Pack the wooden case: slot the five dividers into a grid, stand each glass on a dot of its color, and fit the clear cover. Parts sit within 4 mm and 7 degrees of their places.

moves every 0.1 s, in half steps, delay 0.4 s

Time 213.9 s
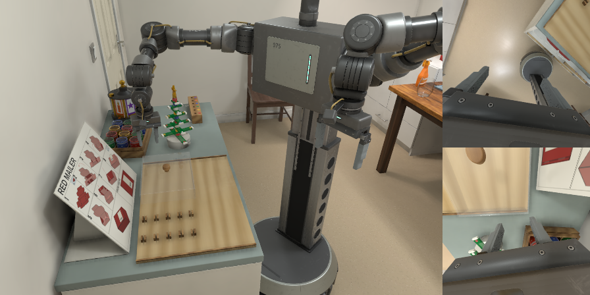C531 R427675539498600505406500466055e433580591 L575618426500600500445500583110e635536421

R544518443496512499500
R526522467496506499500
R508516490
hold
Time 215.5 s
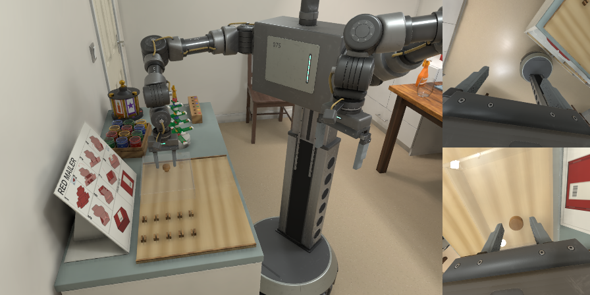C531 R446686514500600500402500483055e437588567 L575618426500600500445500583110e635536421

R500498500500500500460
R500500500500500500460
R500500500500500500468
R500502500
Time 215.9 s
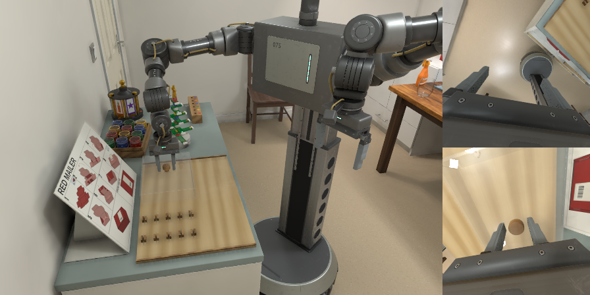C531 R446689514500600500402500482046e437591567 L575618426500600500445500583110e635536421

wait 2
R500488500
R500470500
R497442501
R497418503
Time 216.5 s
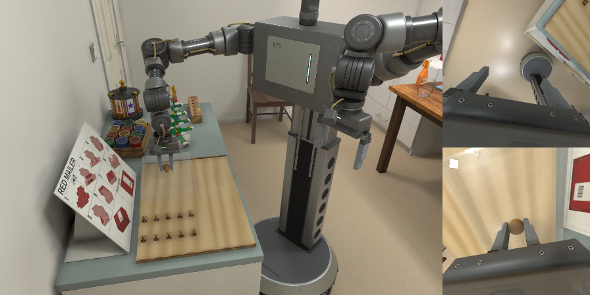C531 R446689514500600500402500482029e437591567 L575618426500600500445500583110e635536421

R495398509e496422518
R492384512e500400519
R489376515e505388523
R487374515e511390525
